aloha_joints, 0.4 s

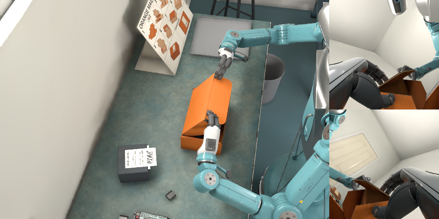R joints 49 35 -38 102 136 -41 -86, 510 -22 987, 23 87 -42, -9 45 89, 38, tips 15 24 124, 21 75 125, 4 79 125. L joints 35 36 -3 94 133 -73 -79, 508 193 987, 25 -87 -42, 8 46 -89, 33, tips 16 -30 123, 21 -76 126, 4 -80 125. Torso joints 205. Base. Camera 429 959 2114, 18 -57 -80, -97 -24 -5
[0.613, 0.631, -0.047, 1.641, 2.322, -1.273, -1.384, 0.35, 0.016, -0.030, 0.123, 0.021, -0.076, 0.126, 0.004, -0.080, 0.125, 0.859, 0.615, -0.663, 1.782, 2.382, -0.722, -1.497, 0.40, 0.015, 0.024, 0.124, 0.021, 0.075, 0.125, 0.004, 0.079, 0.125, 0.205, 0.000, 0.000, 0.000]

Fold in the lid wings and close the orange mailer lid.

[0.542, 0.605, 0.003, 1.679, 2.302, -1.357, -1.581, 0.47, 0.017, -0.021, 0.124, 0.021, -0.084, 0.126, 0.004, -0.087, 0.125, 0.773, 0.607, -0.621, 1.821, 2.333, -0.790, -1.691, 0.70, 0.015, 0.004, 0.124, 0.021, 0.088, 0.125, 0.004, 0.086, 0.125, 0.205, 0.000, 0.000, 0.000]
